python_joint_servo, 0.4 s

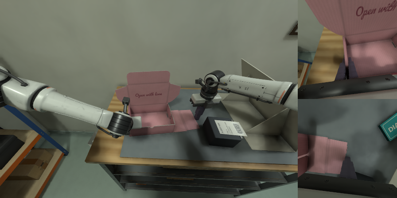R joints 87 40 -102 75 -89 76 -151, 547 -279 21, 0 -1 -100, 10 -99 1, 0. L joints 96 24 -121 116 -135 72 -67, 495 103 36, 57 6 -82, 10 -99 0, 9. Torso joints 365. Base. Head 0 42. Camera 152 0 521, 74 0 -67, 0 -100 0
right.servo_j([1.512, 0.704, -1.774, 1.310, -1.556, 1.332, -2.638])
right.gripper.move(0.000)
left.servo_j([1.679, 0.416, -2.117, 2.025, -2.352, 1.255, -1.164])
left.gripper.move(0.009)
torso.move(0.365)
base.move(0.000, 0.000, 0.000)
head.move(-0.001, 0.734)

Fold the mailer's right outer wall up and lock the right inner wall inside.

right.servo_j([1.530, 0.731, -1.774, 1.291, -1.463, 1.311, -2.702])
left.servo_j([1.669, 0.417, -2.125, 2.019, -2.362, 1.242, -1.165])
left.gripper.move(0.000)
torso.move(0.361)
base.move(0.000, 0.000, 0.001)
